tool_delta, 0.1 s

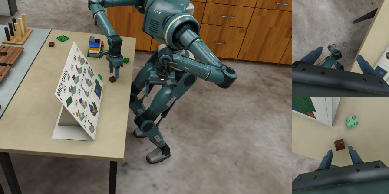R -86 994 1363, 1 100 -1, -56 1 83, 51. L 150 878 1066, 1 100 0, -100 1 -1, 110. Base. Camera 1802, 6 64 76, 100 -10 0

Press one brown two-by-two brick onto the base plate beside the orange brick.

R505500509500500500492 B500500500
